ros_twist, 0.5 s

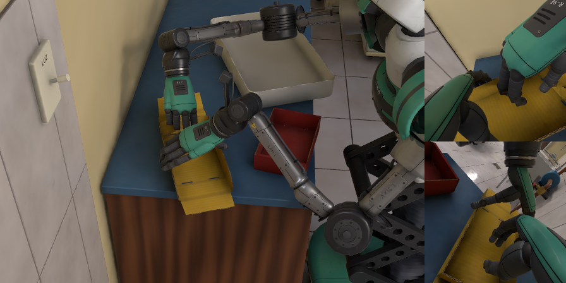R 596 -24 53, 0 3 -100, -15 99 3, 31, tips 15 23 125, 23 69 125, 6 70 125, -10 40 66, -22 39 59. L 583 47 41, 4 -34 -94, -98 -19 2, 96, tips 16 28 114, 21 -118 116, 4 -119 117, -12 -123 111, -31 -124 84. Base. Camera 554 1112 981, -1 -76 -65, -100 2 -1

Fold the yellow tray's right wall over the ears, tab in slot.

right_twist: {linear: {x: 0.018, y: -0.168, z: 0.071}, angular: {x: 0.30, y: 0.04, z: -0.08}}
right_gripper: {position: 0.032}
right_thumb: {thumb_x: -0.001, thumb_y: 0.002, thumb_z: -0.003}
right_index: {index_x: 0.000, index_y: 0.002, index_z: 0.000}
right_middle: {middle_x: 0.000, middle_y: 0.000, middle_z: 0.000}
right_ring: {ring_x: 0.000, ring_y: 0.000, ring_z: 0.000}
right_little: {little_x: 0.000, little_y: 0.000, little_z: 0.000}
left_twist: {linear: {x: 0.000, y: 0.000, z: 0.000}, angular: {x: 0.00, y: 0.00, z: 0.00}}
left_gripper: {position: 0.096}
left_thumb: {thumb_x: 0.000, thumb_y: -0.012, thumb_z: 0.005}
left_index: {index_x: 0.000, index_y: 0.008, index_z: 0.004}
left_middle: {middle_x: 0.000, middle_y: 0.007, middle_z: 0.003}
left_ring: {ring_x: 0.000, ring_y: 0.000, ring_z: 0.000}
left_little: {little_x: 0.000, little_y: -0.002, little_z: -0.002}
cmd_vel: {linear: {x: 0.000, y: 0.000}, angular: {z: 0.000}}
